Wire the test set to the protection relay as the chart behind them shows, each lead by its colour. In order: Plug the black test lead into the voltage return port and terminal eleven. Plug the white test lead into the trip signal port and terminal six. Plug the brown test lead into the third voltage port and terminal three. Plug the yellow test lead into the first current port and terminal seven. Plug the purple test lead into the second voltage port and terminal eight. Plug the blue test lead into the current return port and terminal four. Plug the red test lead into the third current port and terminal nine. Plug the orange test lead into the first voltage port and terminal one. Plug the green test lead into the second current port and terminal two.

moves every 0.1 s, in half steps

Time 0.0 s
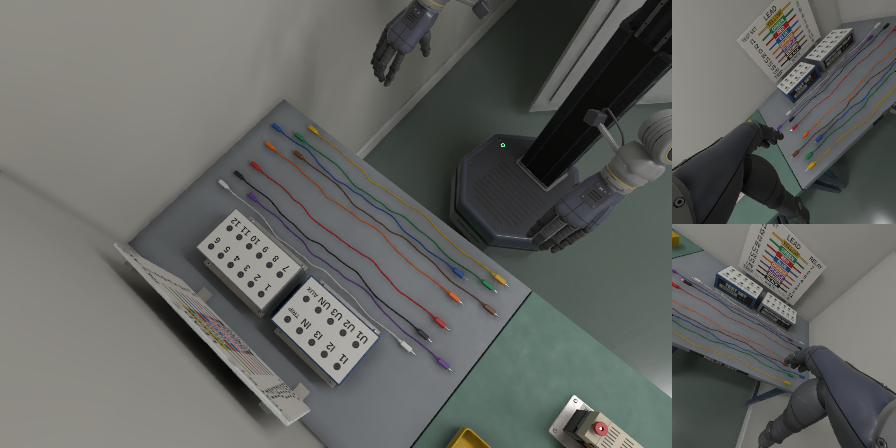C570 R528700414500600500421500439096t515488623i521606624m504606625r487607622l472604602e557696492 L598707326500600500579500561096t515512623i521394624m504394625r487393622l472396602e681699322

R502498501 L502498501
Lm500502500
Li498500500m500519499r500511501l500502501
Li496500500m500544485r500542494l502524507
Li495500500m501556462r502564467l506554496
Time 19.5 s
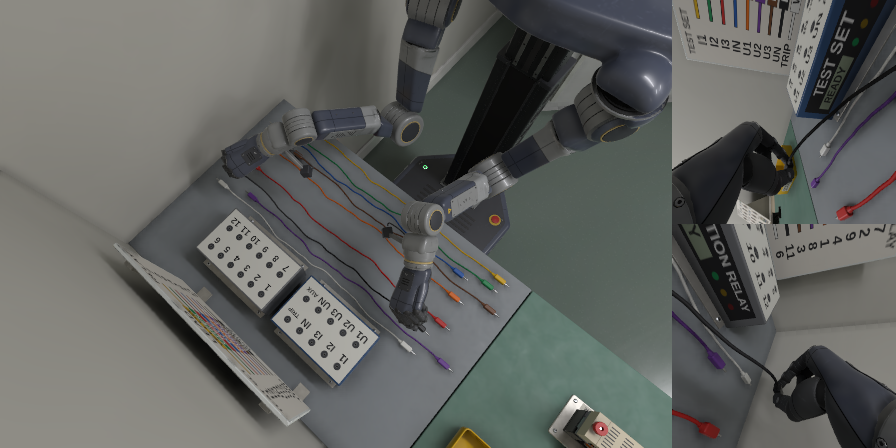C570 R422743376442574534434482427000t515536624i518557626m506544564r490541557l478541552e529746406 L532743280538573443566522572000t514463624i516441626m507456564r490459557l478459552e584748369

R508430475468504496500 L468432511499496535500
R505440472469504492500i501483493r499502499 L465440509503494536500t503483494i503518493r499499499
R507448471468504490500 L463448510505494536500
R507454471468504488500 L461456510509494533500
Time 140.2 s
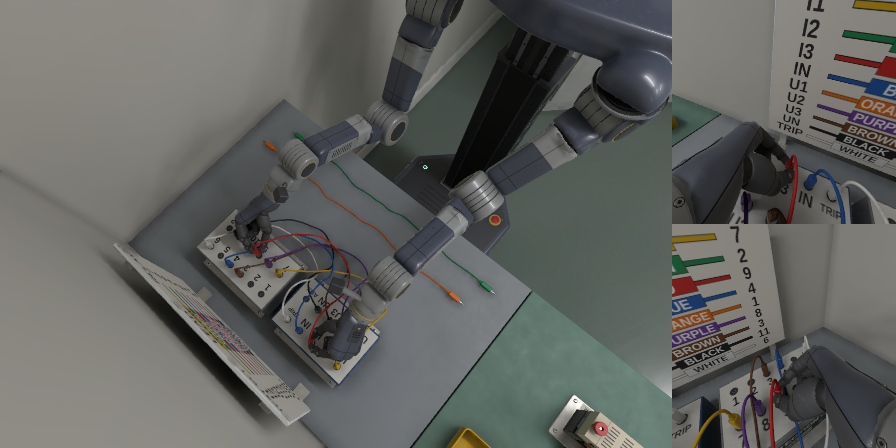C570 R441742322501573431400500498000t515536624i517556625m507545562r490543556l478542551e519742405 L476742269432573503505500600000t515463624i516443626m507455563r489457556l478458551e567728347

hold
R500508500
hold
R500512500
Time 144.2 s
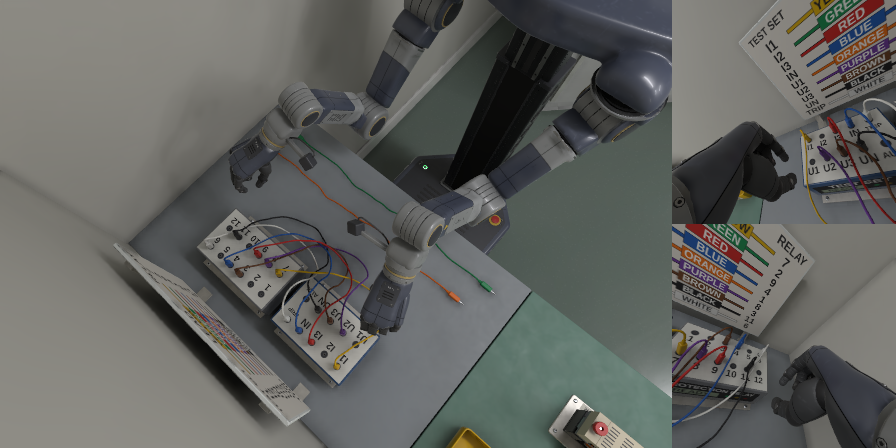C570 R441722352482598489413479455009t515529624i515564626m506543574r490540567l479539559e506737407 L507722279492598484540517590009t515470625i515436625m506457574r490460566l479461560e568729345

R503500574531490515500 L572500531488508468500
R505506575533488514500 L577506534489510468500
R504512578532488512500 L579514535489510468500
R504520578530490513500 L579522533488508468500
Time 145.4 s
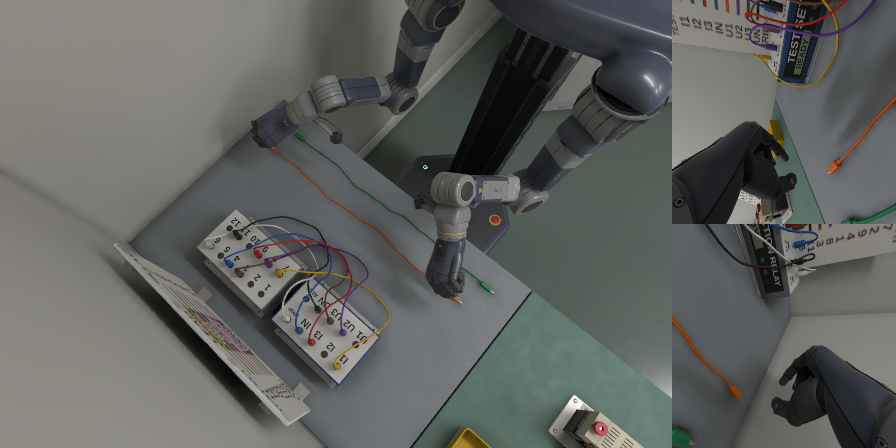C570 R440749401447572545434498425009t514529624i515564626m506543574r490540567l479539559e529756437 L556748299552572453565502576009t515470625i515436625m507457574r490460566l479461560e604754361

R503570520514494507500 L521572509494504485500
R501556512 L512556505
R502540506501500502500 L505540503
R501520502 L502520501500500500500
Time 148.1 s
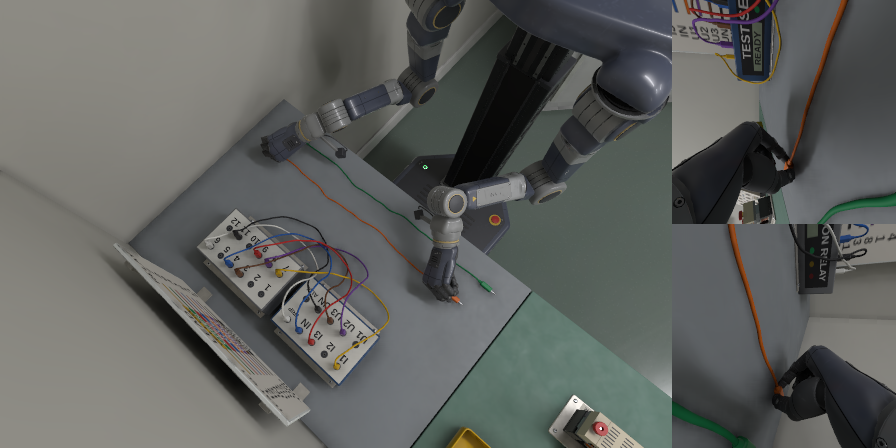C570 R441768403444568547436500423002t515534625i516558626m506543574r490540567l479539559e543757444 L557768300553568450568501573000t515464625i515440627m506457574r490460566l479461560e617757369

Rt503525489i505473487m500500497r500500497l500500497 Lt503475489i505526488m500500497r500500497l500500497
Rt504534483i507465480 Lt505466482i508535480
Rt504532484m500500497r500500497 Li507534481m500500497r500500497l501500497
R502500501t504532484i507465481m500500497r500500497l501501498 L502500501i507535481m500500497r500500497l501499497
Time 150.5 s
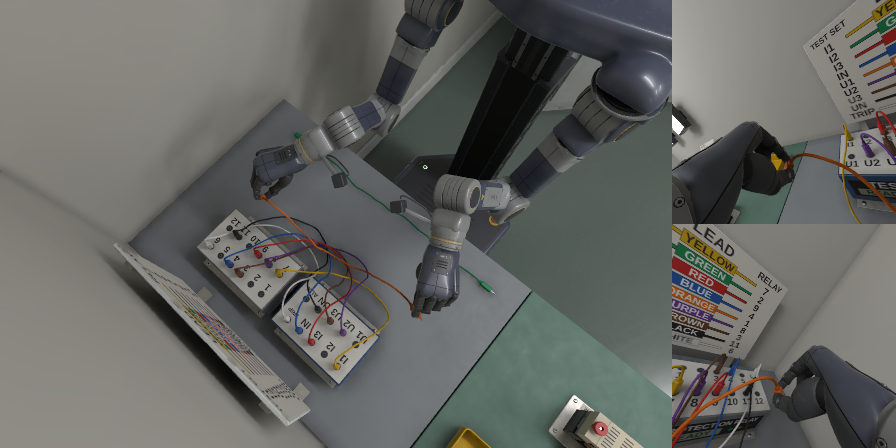C570 R448719343458587474415452478000t515536624i516556626m506545563r490543556l478541551e515745413 L528719283479587455513548587000t515463624i517442626m507455562r490457556l478459551e589747353

R496488420474500474500t504528487i505472486 L463488470522498529500
R494492423476500473500t504525490i505475489m500500499 L463492468524500527500
R491494428476500473500t504528487i505472486 L463494468524500527500
R490498430476500473500t505530486i506469484 L465498470524500527500
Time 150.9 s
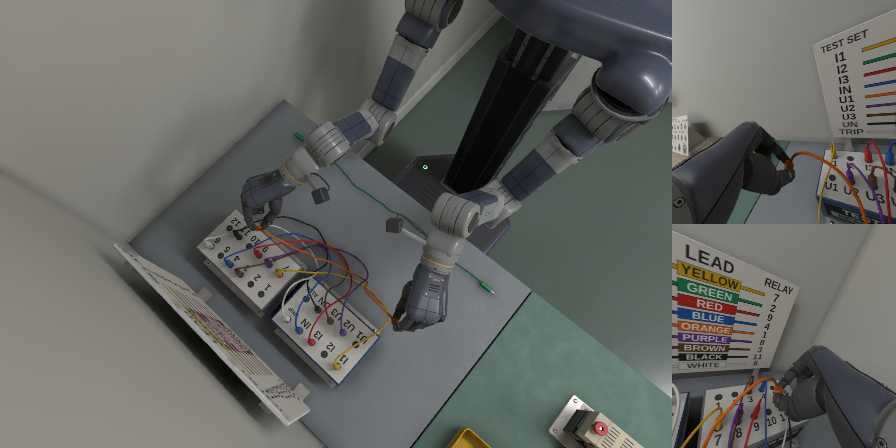C570 R447718325476588458406468485000t515536624i516556626m506545562r490543556l478541551e512737402 L519718276461588472504532595000t515463625i516441626m507455562r490457556l478459551e581742348

R489500435474500474500t505534483i507466481 L468502471524500527500
R487502441474500474500 L470502471524500527500
R484506448476500473500t505533483 L472506472524500527500
R483508453476500473500 L476508473524500527500
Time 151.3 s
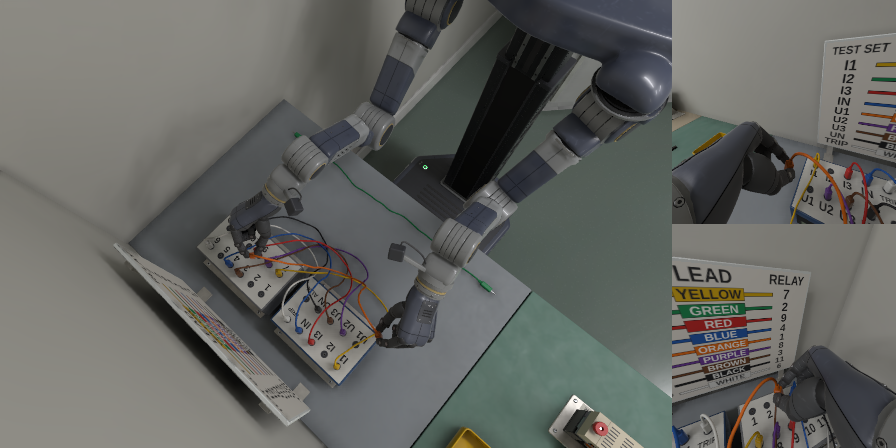C570 R444719311494582443401486490000t515536624i516556626m506545562r490543556l478541551e510730395 L511719270444582488499514599000t515463625i516441626m507455562r490457556l478459551e577737345

R484508463477500477500 L482508478523500525500
R487508474480500480500 L487508483518500522500
R487506483486500485500t505530486i506469483 L491506488512500515500
R489504488491500490500t504522491i504476489r499501499l500501499 L492506492508500508500
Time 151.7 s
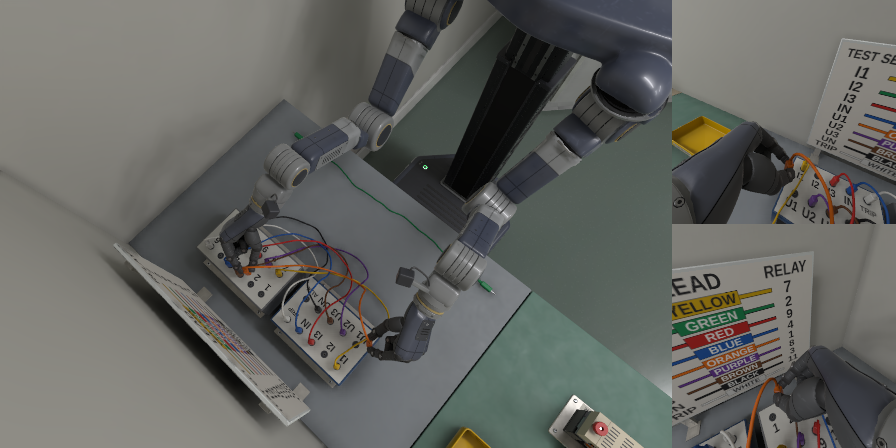C570 R441720304506574433400499491000t515536624i516557626m506545562r490543556l478541551e508726393 L507720266432574498498501600000t515463625i516441626m507455562r490457556l478459551e576735343

R495504495t503515495i503483494m500501499 L497502495503500505500
Ri502483493m500501500
hold
hold
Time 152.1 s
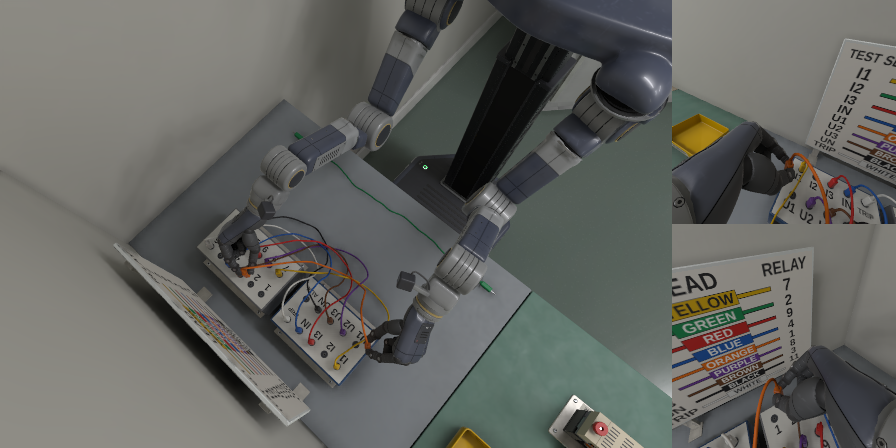C570 R441721304507573432400500491001t516535624i516556626m506546562r489544555l478542550e508726392 L507721266431573499498500600000t515463625i516441626m507455562r490457556l478459551e576735343

hold
hold
L501500504
hold
hold
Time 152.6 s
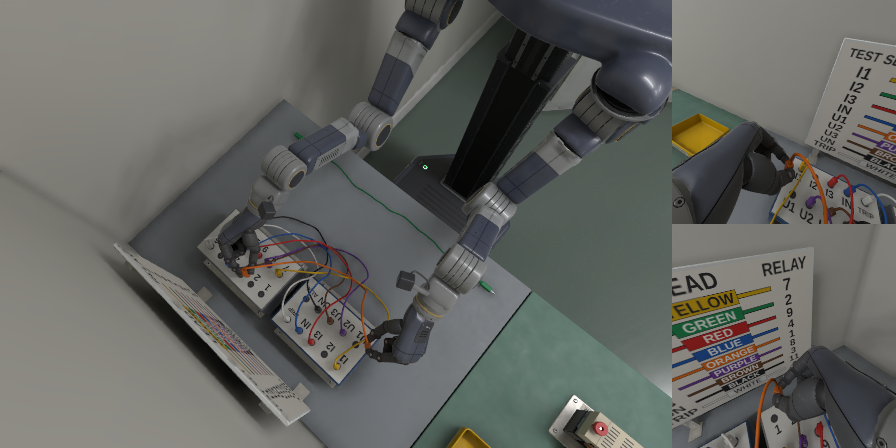C570 R441721304507573432400500491001t516535624i516556626m506546562r489544555l478542550e508726392 L507721266431573498498500600000t515463625i516441626m507455562r490457556l478459551e576735343

hold
R508504483i503485494m500499500l500499501 L475506515
R516512467 L453518527501500498500t503485495i503516494
R515528471t503515495i503486495 L459532523t502485495
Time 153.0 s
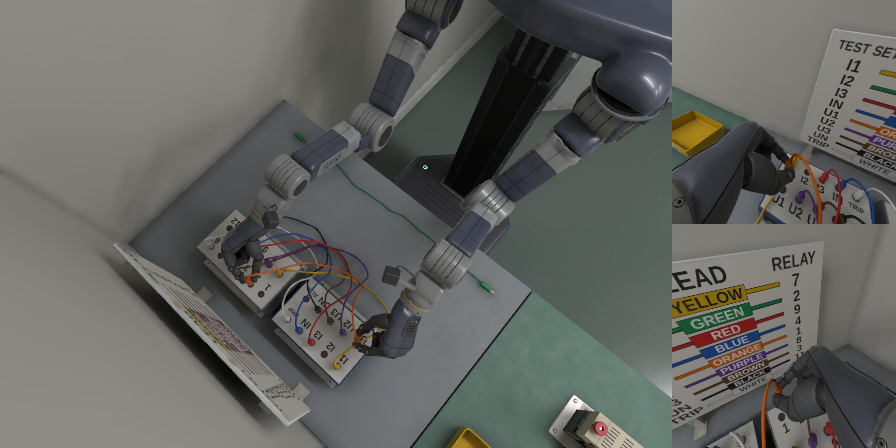C570 R443723299507573432400500491001t516535624i517557626m506545562r489544555l478542551e509725391 L500724269432573499498500600000t516463625i516442626m507455562r490457556l478459551e575735345

R507544486i502486495 L479544514i502515494
R505554495 L494556508t502485495
R504550501498502501500t502514495 L501558502i502514495
R503542503 L502548501
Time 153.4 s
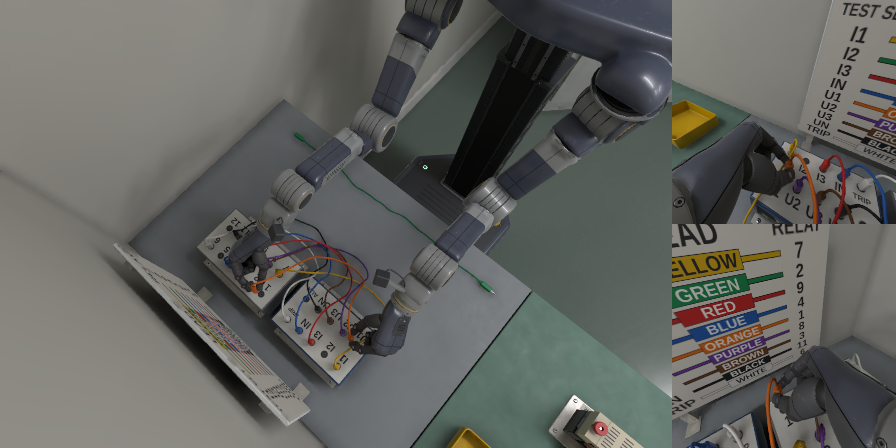C570 R443735298506573432400500491001t516535624i517557626m506545562r489544556l478542551e511729393 L498736270432574499498499600000t515463625i516442626m507455562r490457556l478459551e578739348

R501530502 L504532501
R501520502t500513496i502484494 L506518498
R501512502 L509510494
L512502491
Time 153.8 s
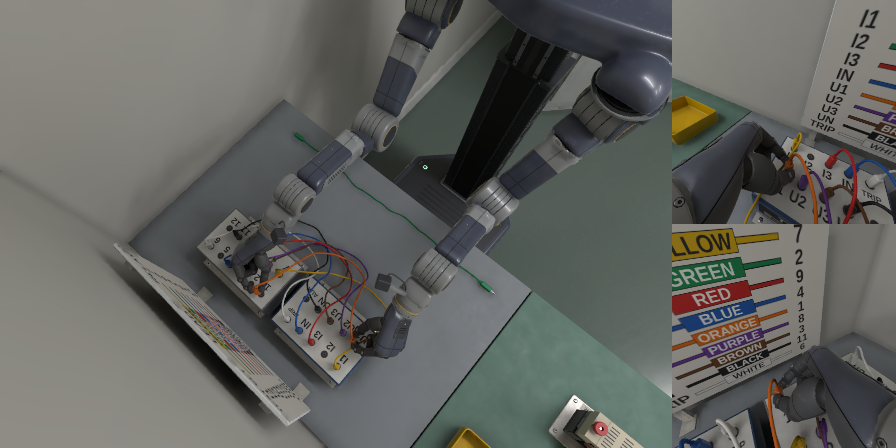C570 R443739298506573432400500491001t515535624i516557626m506545562r489544555l478542551e512730394 L499740269432574499498500600000t515463625i516441626m507455562r490457556l478459551e580741349

L514498490
L507496496
L501496504
hold
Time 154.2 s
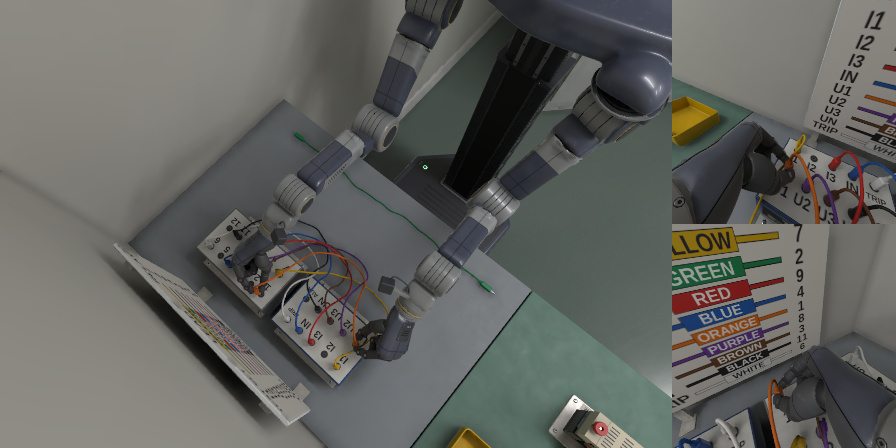C570 R443739298506573432400500492001t515535624i516556626m506545562r489544555l478542551e512730394 L500740268432573499498500600000t515463625i516441626m507455562r490457556l478459551e580741348

hold
L501498502
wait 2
R503502503500498500500
R505504505 L502500499499500502500
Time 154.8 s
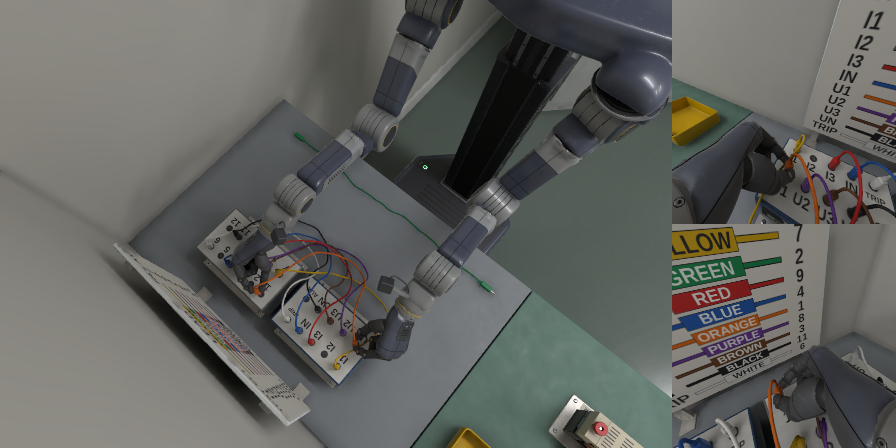C570 R443739298506573432400500491001t515535624i516556626m506545562r489544555l478542551e512730394 L500740269432573499498500600000t515463625i516441626m507455562r490457556l478459551e580741349

R505506503 L502506499
R504508501 L502510501
R502510501 L502510501
R501508502 L501508502
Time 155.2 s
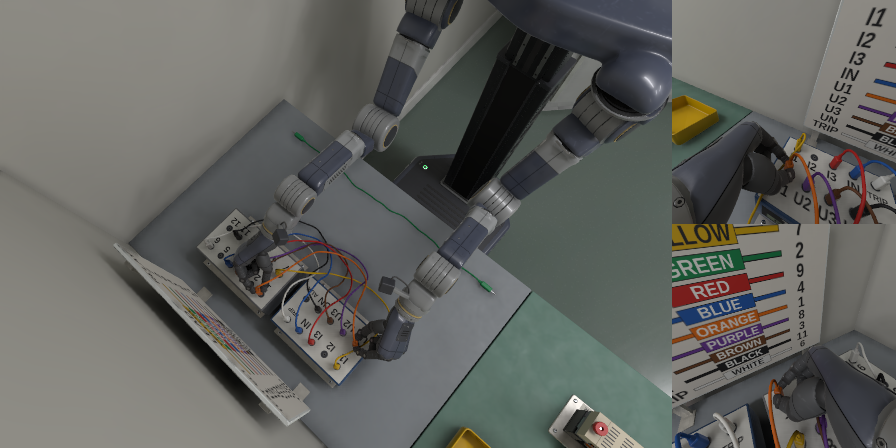C570 R444741298506573432400500491001t515535624i516556626m506545562r489544556l478542551e512731395 L500741268431573499498500600000t515463625i516441626m507455562r490457556l478459551e581742349

R501508502 L501508502
R501508502 L501508504
R501508502t502516494i503482493 L501508502t501483494i503517494
Rt502519493i504480492 Lt502480492i504520492
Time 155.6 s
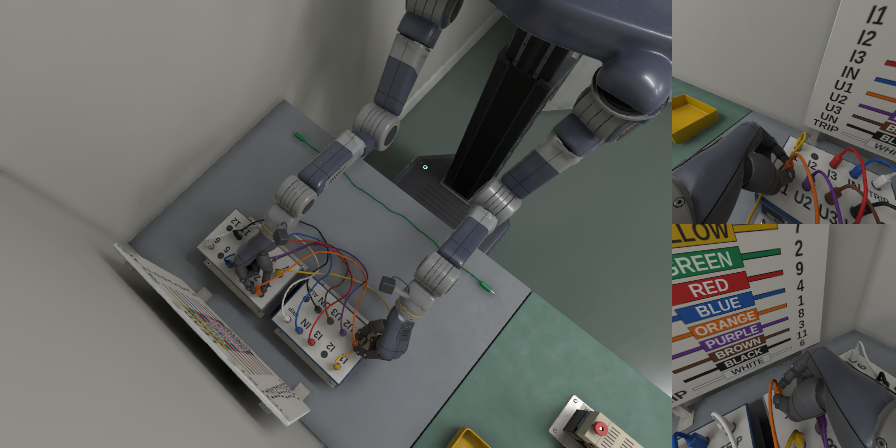C570 R444742298506573432400500491001t515535624i516556626m506545562r489544556l478542551e512731395 L500742268431572498498501600000t515463625i516441626m507455562r490457556l478459551e581742349

Rt502522492i504477490 Lt502477491i504523490
Rt503524490i505475488 Lt503475489i504525488
Rt503527488i504472486 Lt503473488i502528487
Rt503528488i504471485 Lt503472487i502529486
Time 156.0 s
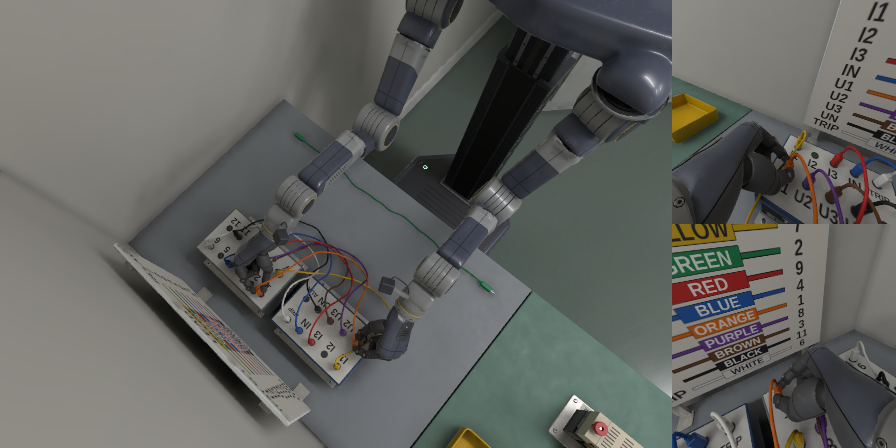C570 R444742298506573432400500491000t515535624i517556626m506545562r489544556l478542551e512732395 L500743269431573499498500600000t515462624i517442626m507455562r490457556l478459551e581742349

Li505529486
R502506501500498500500t504533484i506467481 L502502501t505467484i506533482
R502512501501496504500t505536481i507463478 L502506501496502499500t506464481i507537479
R502520501502494506500t505537481i507463477 L501514502494506500500t506463480i508537478
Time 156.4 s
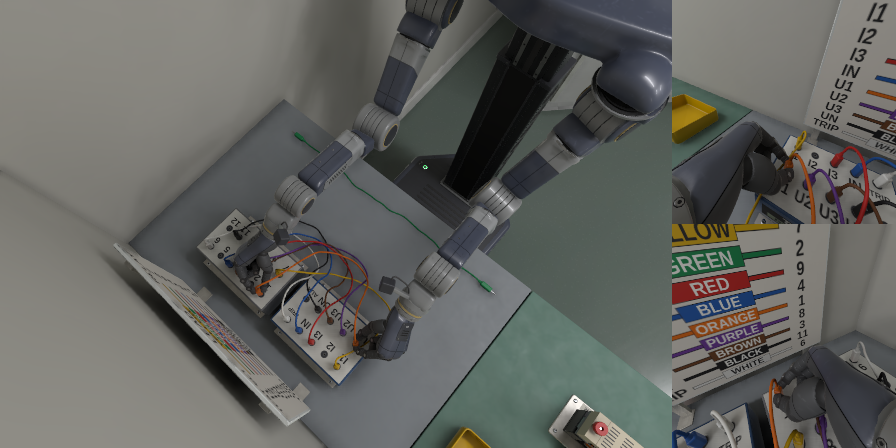C570 R444742298506573432401498489000t515536624i517556626m506545562r489544556l478542551e512732395 L500743269431573498499502600000t514462624i516442626m507455562r490457556l478459551e582743350

R502532501500492506500i508462477 L501526502494508500500
R502538499500492506500 L501534502493508498500
R500538500501494504500 L500532500495506497500
R500538500 L498528501499504496500
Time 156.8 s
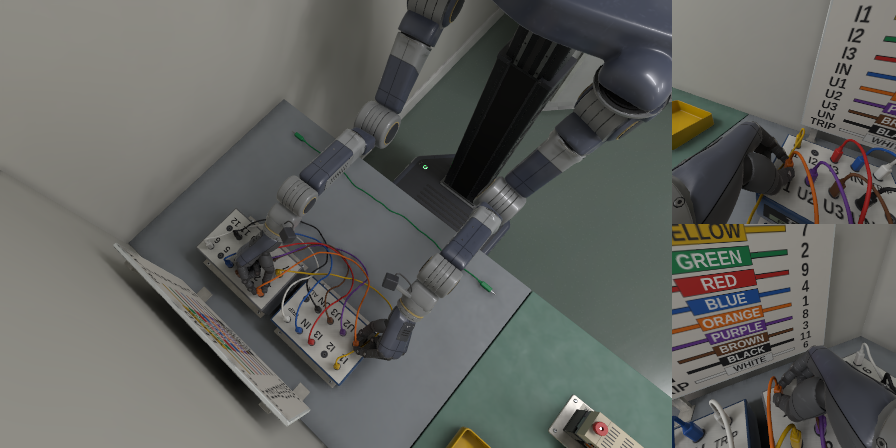C570 R444744298505572431402492484000t516536624i516556626m506545562r489544556l478542551e512734397 L501745269430572497504508600000t516461624i516442626m507455562r490457556l478459551e584744350

R500534500503498497500
R502530499
hold
hold
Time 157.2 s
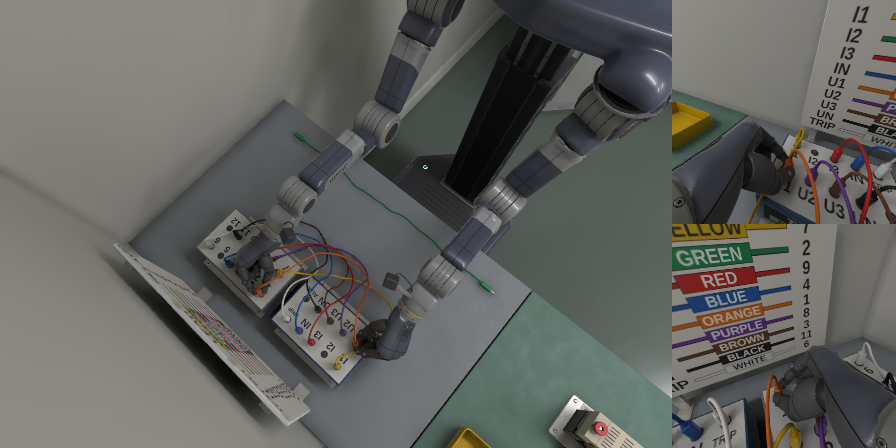C570 R444745298505572431402492484000t516536624i516556626m506545562r489544556l478542551e512734397 L501745269430572497504509600000t516461624i516441626m507455562r490457556l478459551e584744350

R502516501502500499500t504536481m500500501e496506507 L501512502501500498500i508537479
R502504501500500500500t502526488i505473486m500500502r500499502l501500501 L502502501500500500500t502475488i505527487m500500502r500501502l500501501
R502502501t500507497i501493496m500499507r501498506l501499503 L502500501t500495497i501509496m500501505r500501504l500501503
R503498503t499495500i499506499m500497508r501496507l501498507 L505496503t499507500i499496499m499502510r500502508l500501505
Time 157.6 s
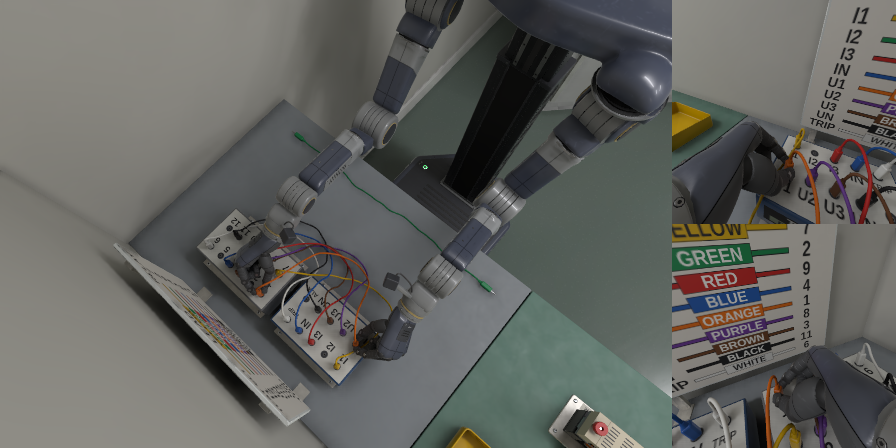C570 R444744298505572431402491484000t516536624i516558625m506544566r490542559l478541553e512735398 L501745268430572497504509600000t516463624i516441626m507455566r490458558l478460553e585745350

R503482512t499493501i499508500m500499510r501498508l501498504 L512480505t499509501i499495500m500501506r500501505l501501505
R502462522502498501500t499493501i499507500m500501507r500499506 L520460505498500499500t499509501i499495500l501501503
R503450526512494507500m500502506r500501505l500500502 L522450507493504487500t500505500i500496500m500500502r500500502l500500502
R505452526524492514500t500499500i500501500m500501502r500500504 L521454509489508474500t500501500i500499500l500500502
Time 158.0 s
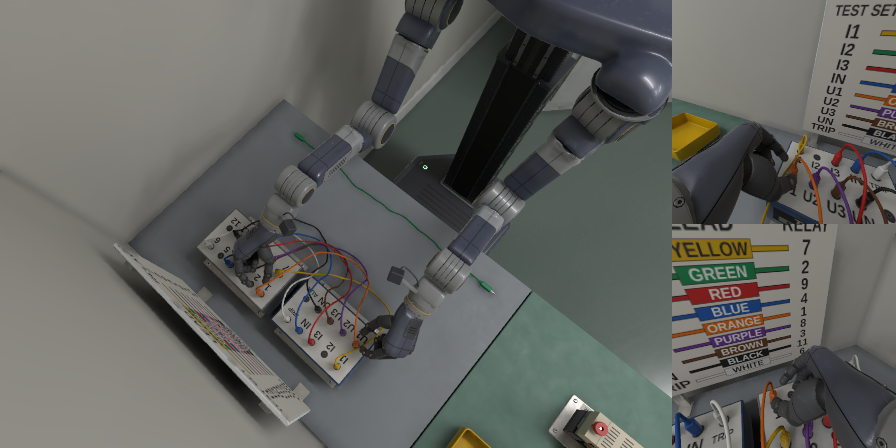C570 R444737302504577436403489480011t515529624i515565625m507544576r490540567l479539557e511734399 L505737269435576496507512599010t515471624i515435625m507456571r490459563l478460557e584744349

R506458530531490517500t500501500i500499500m499500500r500500501 L523458510489510466500t500499500r500500502
R505462536533488514500r500500499l500500501 L526460514489510466500i500501500m500500502r500500502
R508462546531488515500m500500499l501500501 L531462517487510466500l501500501
R512462553531490517500 L536464520487510466500r500501501
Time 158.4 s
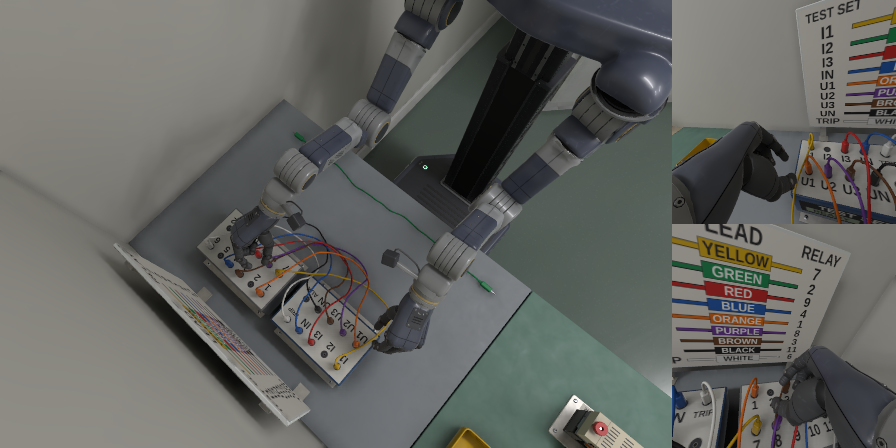C570 R445729312498590457406483469009t515530624i515564625m506544575r490540567l479539559e507731398 L511729272457590492518517597009t515470624i515436625m507457574r490459566l479460559e581740345

R514464562531490517500 L541466524489510466500
R514468571533490516500 L547468529489512466500
R514476579533490516500 L554474531489512468500l500501501
R516482587531488515500 L560480532489510468500
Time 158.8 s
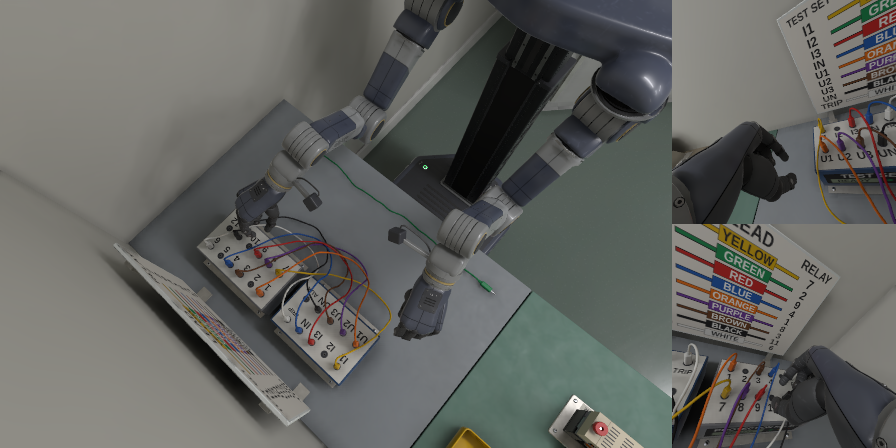C570 R448723328488597479412481457009t515530624i515564625m506544575r490540567l479539559e505731400 L523723278480597486531519593009t515470624i515436625m507457574r490460566l479461559e580738343

R518486594531488515500 L563486535487510466500
R519492598533490516500 L566492539487510466500
R520498600531490515500 L568498540489510468500
R520504602530490513500 L568502538490510470500
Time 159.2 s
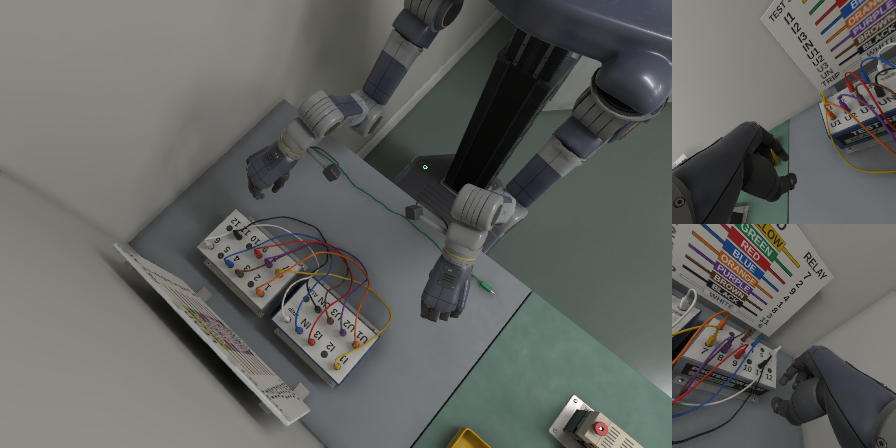C570 R451722351478597501418481446009t515530624i515564625m506544575r490540567l479539559e504736408 L539722286503597478543519588009t515470624i515436625m507457574r490460566l479461560e584741343

R519510603530492513500 L568510538490508470500
R519516603528492513500 L568516538490508470500
R520524602526492514500 L566522539490508471500
R520528600528492513500 L566528539490508471500
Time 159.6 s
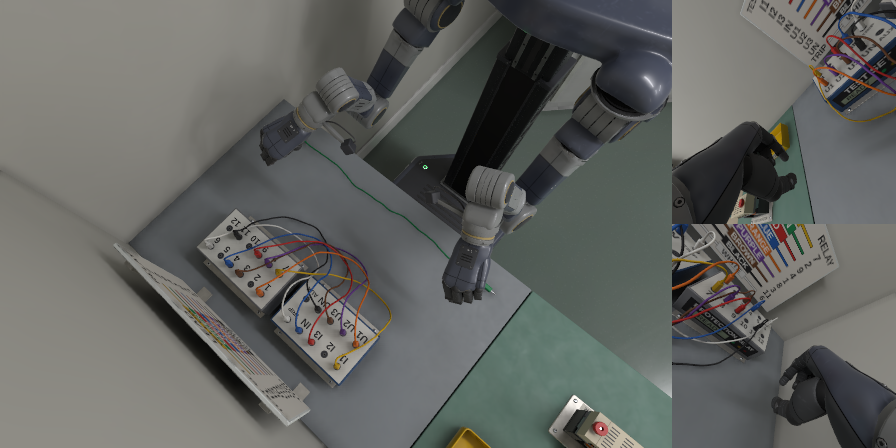C570 R455726374467592519423485437009t515530624i515564625m506544575r490540567l479539559e507744419 L554726294523592469552515584009t515470624i515436625m507457574r490460566l479461560e591747346

R519534596528492513500 L565534537490508471500
R518542594528490513500 L563540537490508471500
R519550590528490513500 L561550536490510470500
R518558586528492513500 L558558532490510470500
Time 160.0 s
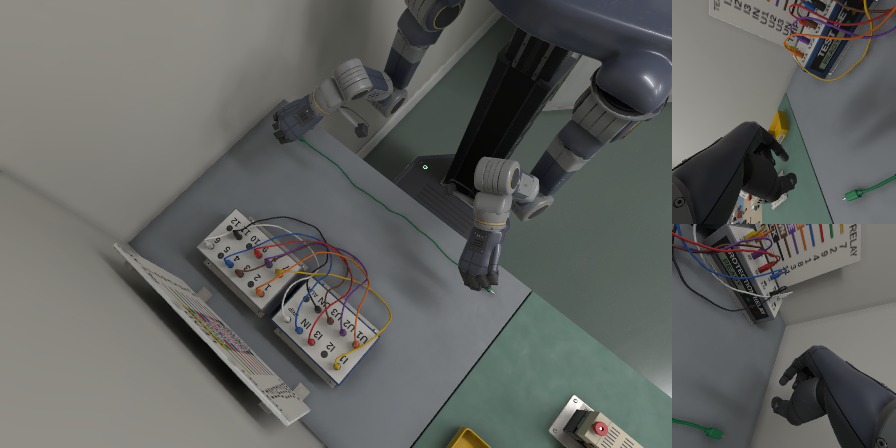C570 R458735395455582535430492430009t515530624i515564625m506544575r490540567l479539559e521753434 L568736302540582460561509579009t515470624i515436625m507457574r490460566l479461560e606754357

R516570576531492515500 L551570530490508470500
R515578566529490515500 L544578526490508470500
R513578550522492513500 L532580521491508475500
R509574533515496509500 L522574513494504485500
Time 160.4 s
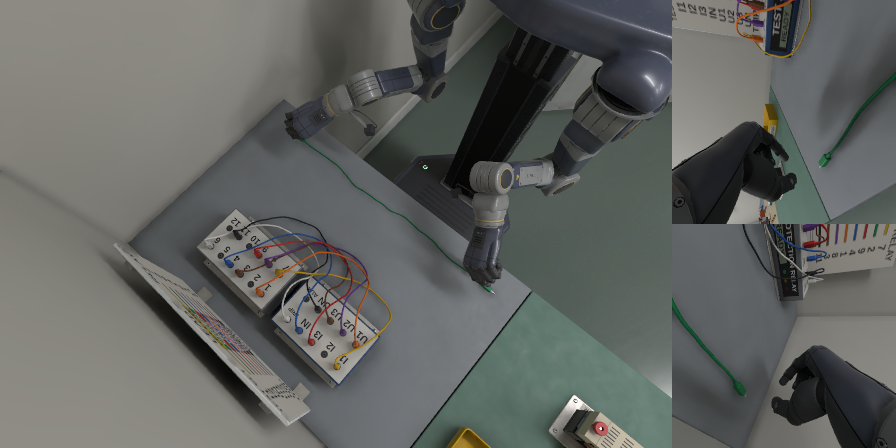C570 R461752409445570546434499425009t515530624i515564625m506544575r490540567l479539559e550757447 L578752307553570452566501575009t515470624i515436625m507457574r490460566l479461560e625757374

R504560515509498504500 L512560507496502493500
R502542506 L505542503
R501522502 L501522502
hold
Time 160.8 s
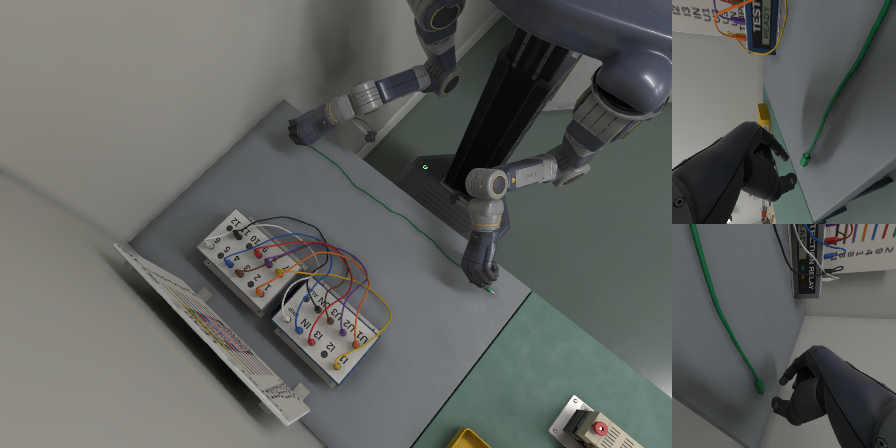C570 R461760410444568548435500424009t515530624i515564625m506544575r490540567l479539559e559755450 L578760307554568451567501575009t515470624i515436625m507457574r490460566l479461560e632756380

hold
hold
R504510501498498501500 L498510501502504499500
R508522500 L496522501502506499500
R508528500500498500500 L497526503500506500500
